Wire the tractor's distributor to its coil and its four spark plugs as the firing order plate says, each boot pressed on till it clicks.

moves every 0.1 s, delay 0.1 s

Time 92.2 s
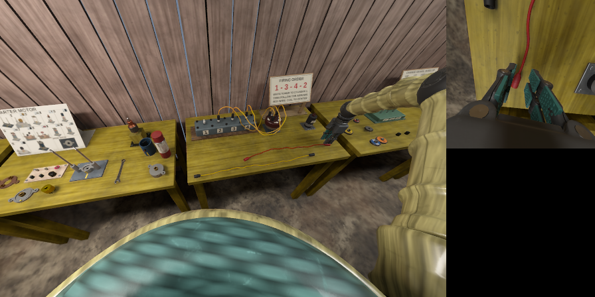C550 R667677414500600499501501600028e630542328

R499519499500502500500
R499512499500501500500
R499507499
R500502500
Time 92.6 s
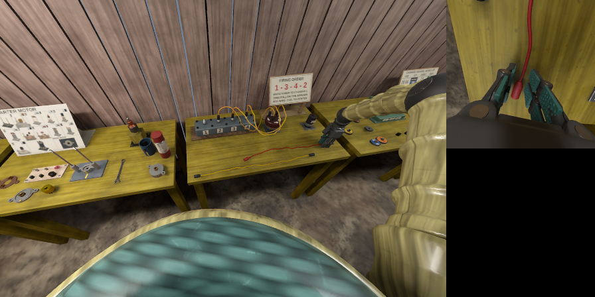C550 R666685413500600499504501600028e630549330

hold
R500501500500500500472
hold
hold
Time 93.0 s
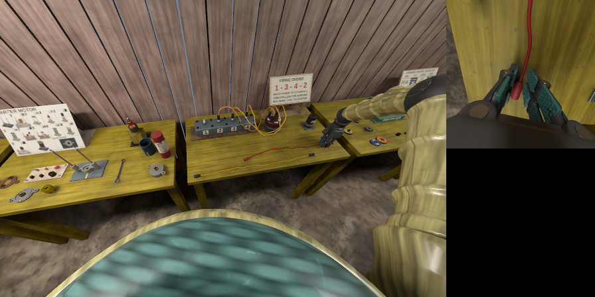C550 R667685413500600499504501600017e630549330

R499500499
hold
hold
R499496500500500501500
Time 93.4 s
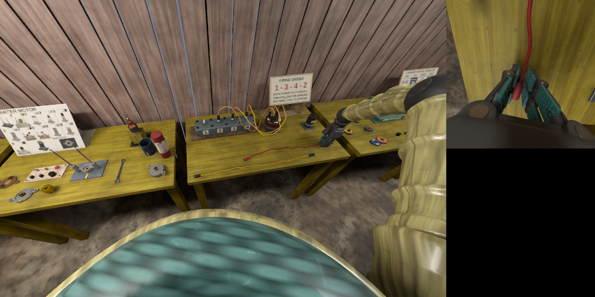C550 R667685413500600499504501600016e630549330

R499491500501501502500
R497481501502502506500
R495472501503503510500
R491467502504504513500e524489478
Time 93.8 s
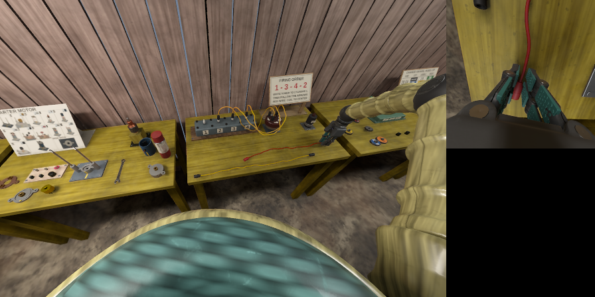C550 R666680413494600501506499600016e632547327

R486467505505505516500e526492474
R482468507506505517500
R479470509506505517500
R475472510505505517500
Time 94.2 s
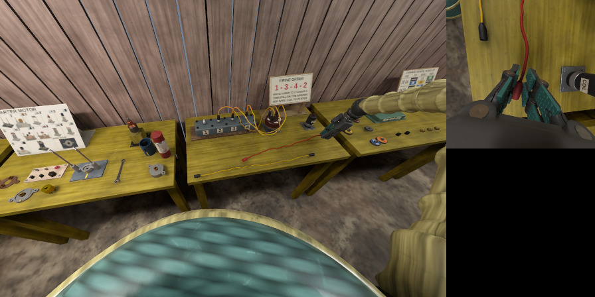C550 R659666416472595510514494599016e642542318

R473475511505505518500
R471477512506505518500
R470479513506505518500
R469481513506505517500
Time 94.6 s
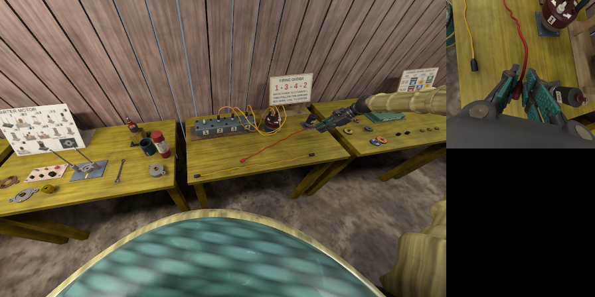C550 R647655421450584520524491597016e648543311

R467484514506505517500
R467486514506505517500
R467487515506505518500
R467488515506505518500e511523493
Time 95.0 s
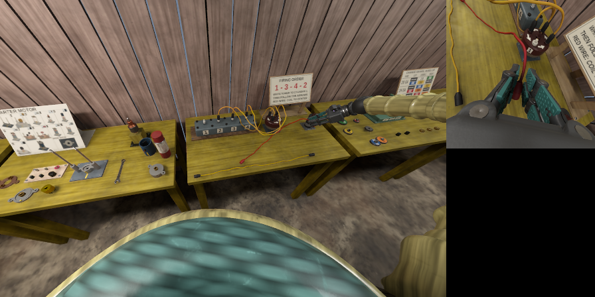C550 R634648428433567531533490594016e652547308

R466491515506506517500
R466492516506506517500
R466493517506505518500
R466495517506505518500
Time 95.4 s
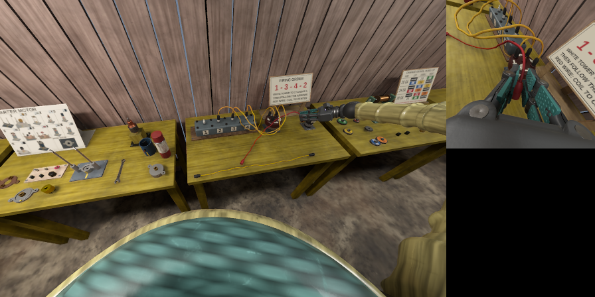C550 R619644435421545542543492590016e656556306

R466497517506506517500
R466498517506506517500
R467500518506505517500
R467503519506505516500
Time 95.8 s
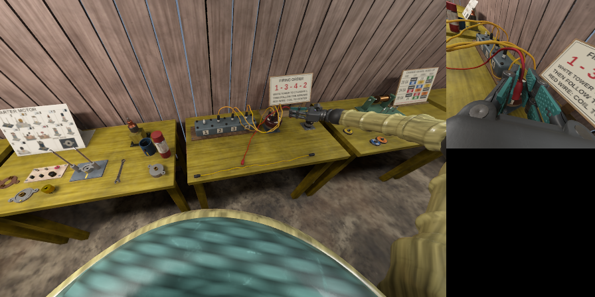C550 R605642442416521551551497586016e656569308

R468505519505505515500
R471506518503504511500
R475506515502502506500
R481505511501501503500
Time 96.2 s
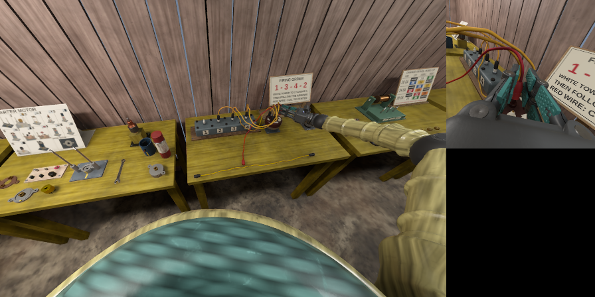C550 R592644450417502556556502583016e651582313

R488504507
R494502503
hold
hold
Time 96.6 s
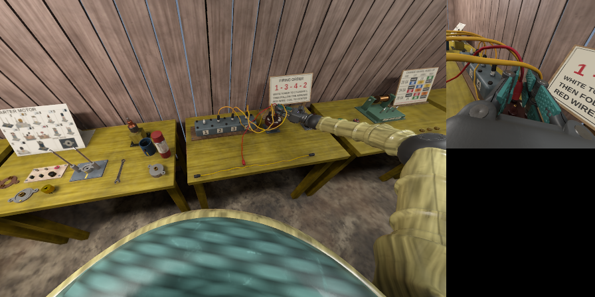C550 R588645453418500557557502582016e648585316

hold
hold
R500503501
R501507502
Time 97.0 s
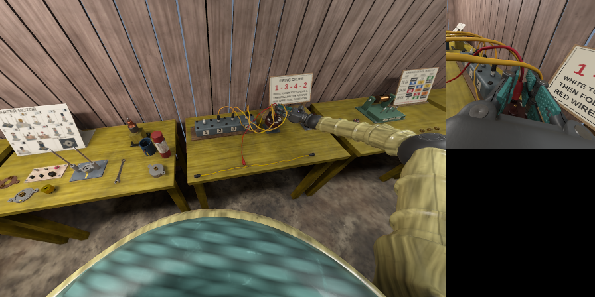C550 R588646453418500557557502582016e648585316

R501511502
R501512502
R500511501
R499511500
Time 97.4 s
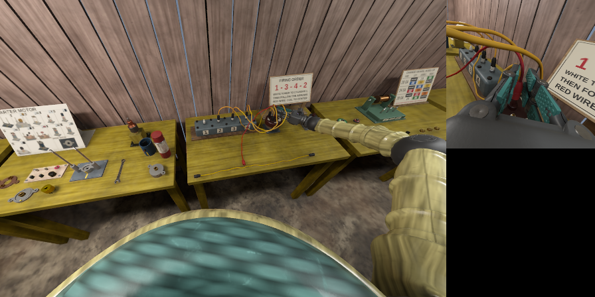C550 R589650454418500557557502582016e646588318

R499513500
R499515499
R499514499
R499514499
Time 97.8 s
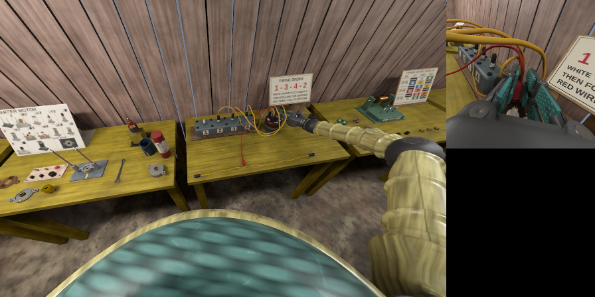C550 R589654455418499557557501582016e644592319

R499513499
hold
hold
hold
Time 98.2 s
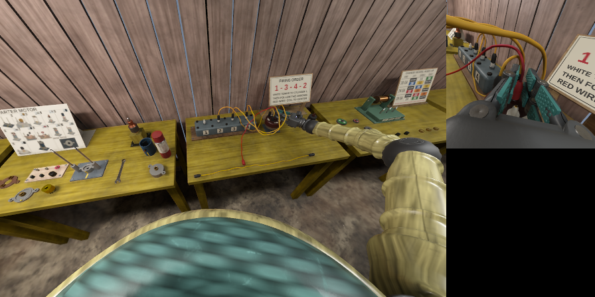C550 R589655455418498557557502582016e644593320

R499505500
R499499501
R499498501
hold
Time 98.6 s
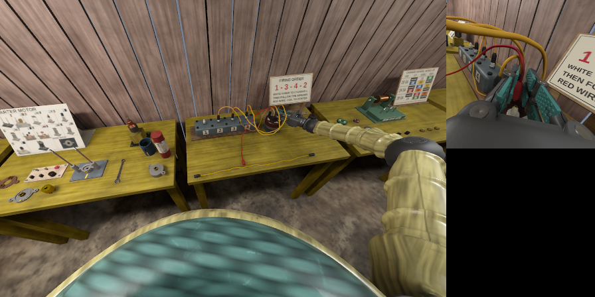C550 R589654454418500557557503582016e644591319

hold
hold
R499498501501500500510
R499498501501500500509
hold
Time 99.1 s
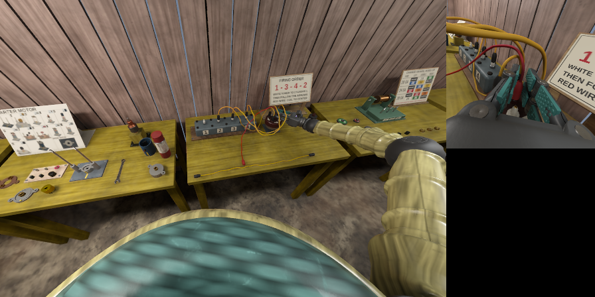C550 R589654454418500557557502582018e644591319

hold
R501499498
R505499495
R511498490499501499500
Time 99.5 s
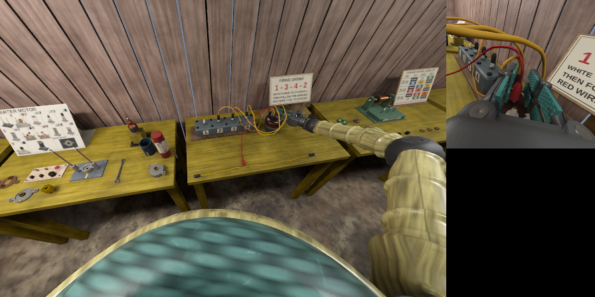C550 R589654454418500557557502582025e644591319

R518495480497504498500e525489476
R522492470495506497500
R523489459493509494500
R520487453491511492500
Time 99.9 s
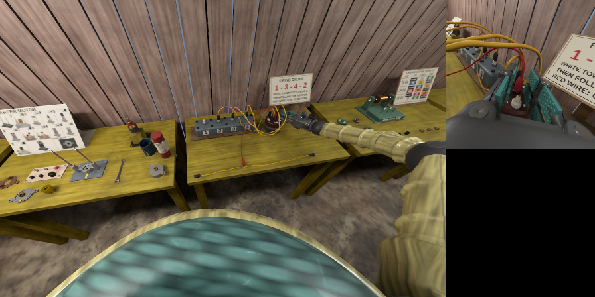C550 R596652446421505561561504579025e654586309

R516486449490512492500
R512486448489512491500
R507486448489511490500
R501485450489510491500
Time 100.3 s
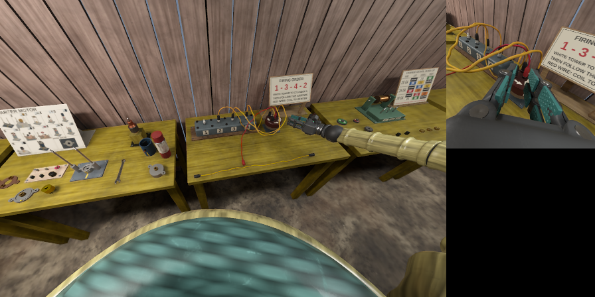C550 R604647425435523573576506565025e671573283

R495487455490509491500
R491489460490508492500
R485490462490508492500
R477489460489508490500
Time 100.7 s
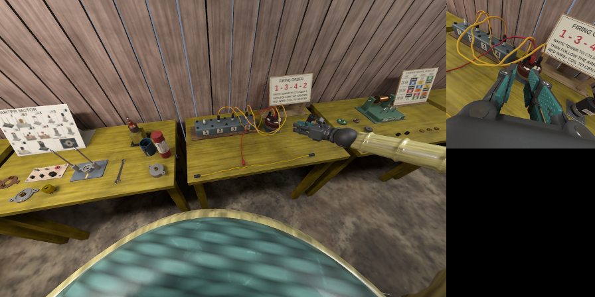C550 R603641404451542576585504552025e678563264

R469490459487508489500
R462492462486508489500e492467509
R455496467485507489534
R452499473485507490500
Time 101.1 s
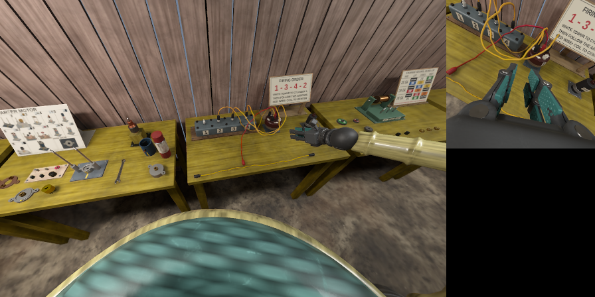C550 R591636387468562572591499541025e678552260

R450503479485506490500
R448507484484506491500e464467563
R447510489484505492500e456470568
R449514494484504493500e448472569
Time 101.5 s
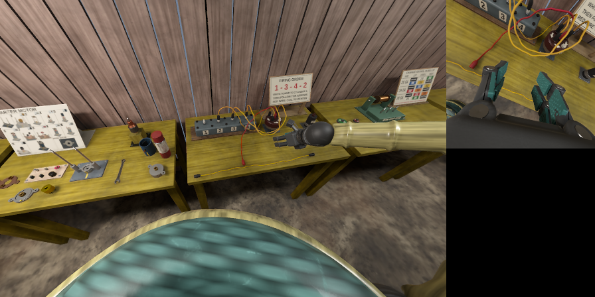C550 R570637376485580559594493533059e667537280

R451517498483504494500e444476566
R452523501482504495500e441486564
R453528504482504496500e442496560
R457534509482504498500e446509554
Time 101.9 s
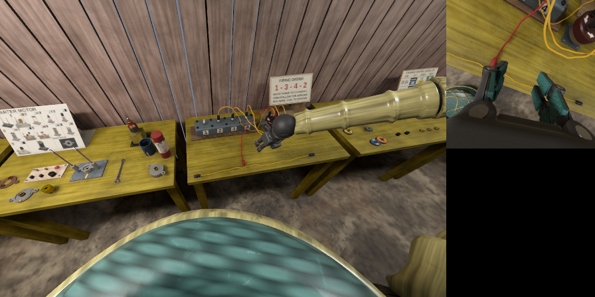C550 R549645375497593537596492528059e643528310

R463537512483504499500e453521547
R471539514483505500500e463530539
R478537514485504501500
R487529511489503502500
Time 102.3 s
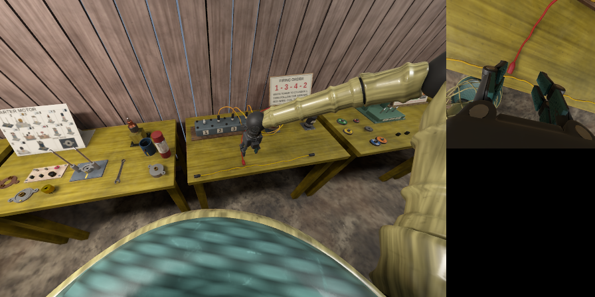C550 R533661379501599511597496523059e623536331

R493518506494502501500
R498507502498501501500
hold
R500499500
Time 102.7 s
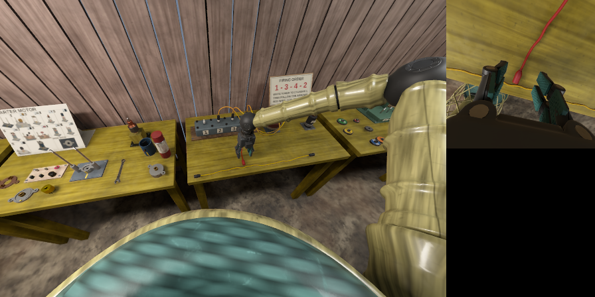C550 R529670382500600499598500520059e617544337

hold
hold
hold
R501500500
hold
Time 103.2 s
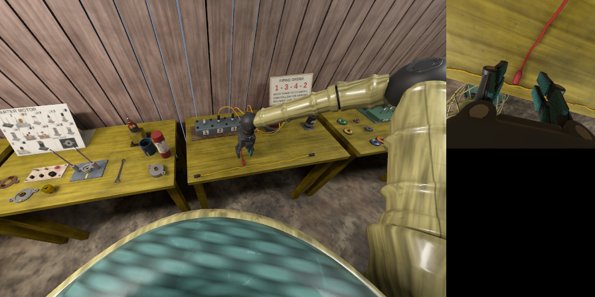C550 R529670383500600500598500520059e618544337

hold
hold
R499505500500502500470
R499512499500504500500
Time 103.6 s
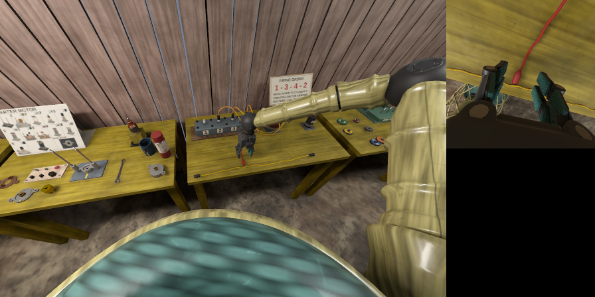C550 R529670383500600500598500520059e618544336

R500521499499505500500
R500526499499506500500
R500524499500504499500
R500519499500502499500
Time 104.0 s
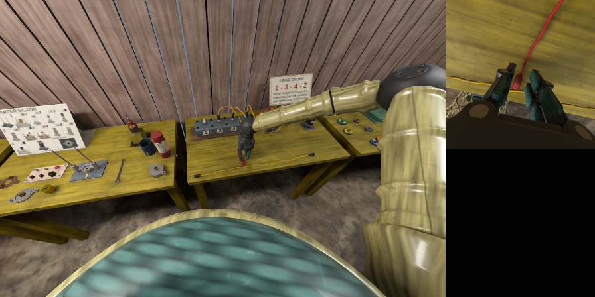C550 R529678382500600499599501513029e616549339

R499512500500501500500
R499507500
hold
hold
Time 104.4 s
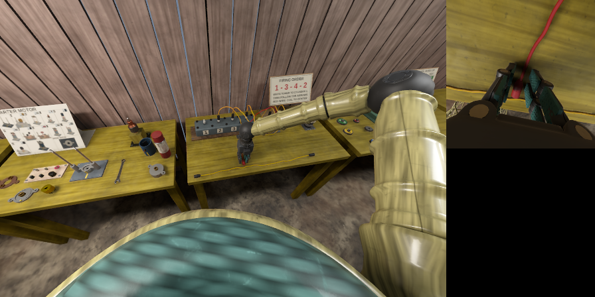C550 R529685382500600499599500511029e614553340

hold
R500500499500500500471
hold
R500500500
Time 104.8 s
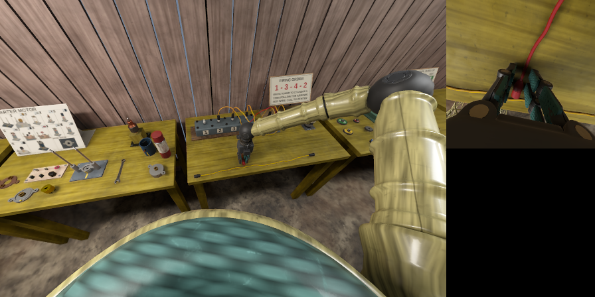C550 R529685382500600499599500511020e614553340

hold
hold
hold
R500495500501500500500
R501488499502500500500
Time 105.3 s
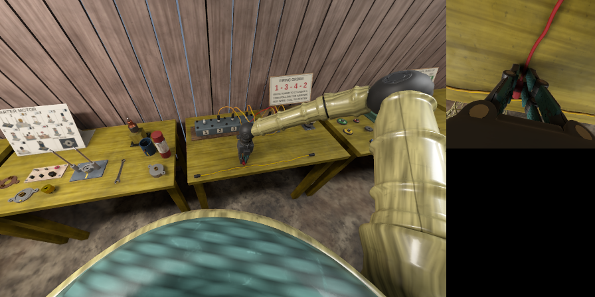C550 R529685382500600499599500511016e614553340

R504476498504500501500
R508464498507499502500
R515457498510499502500
R521455499512499503500e533470469
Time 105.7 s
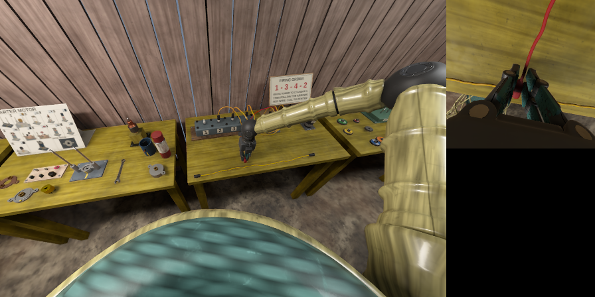C550 R531675381499600505599501512016e619545336

R528457502513499503500e539476464
R534460504513499503500
R539465506512499503500
R542469508512499503500
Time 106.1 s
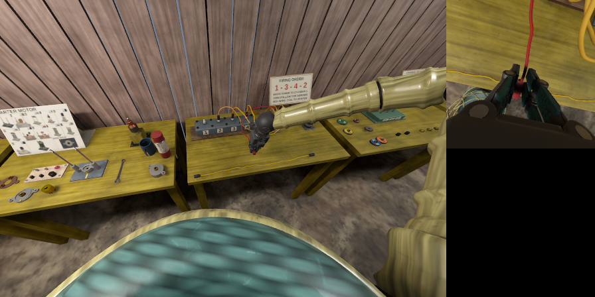C550 R543656382494597525599503513016e635534321

R543473510513499503500
R546476511513499502500
R547478512513499502500
R548480513513499503500
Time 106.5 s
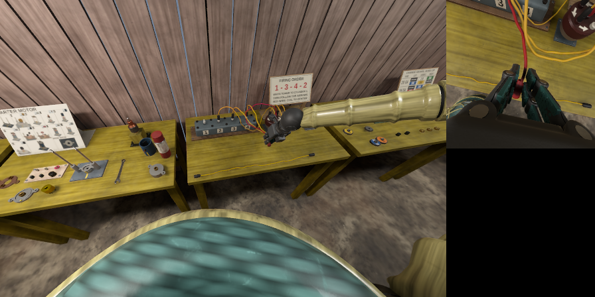C550 R562644386489590542599505516016e653532300

R549483514513499503500
R549485515513499503500e531522455
R549487516513499503500e528523456
R548488516513499503500e523523460
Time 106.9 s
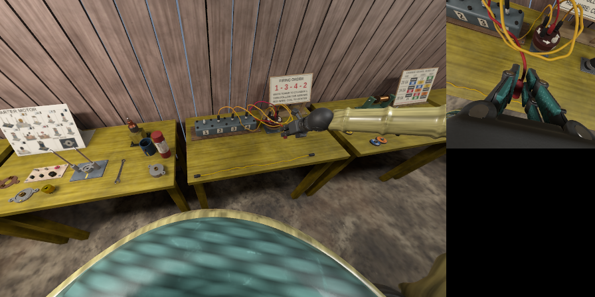C550 R583636393484579559598506519016e667539280

R548489517513499503500
R549491519513499504500
R549493520513498504500
R548494520513498503500
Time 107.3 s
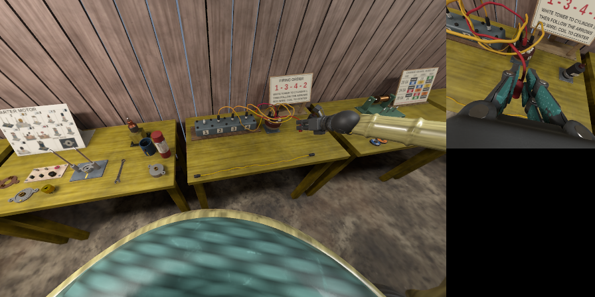C550 R605632401478566572597508522016e676547264

R548495521513499503500
R547496522513499504500
R547498524513498504500
R546499526513498503500
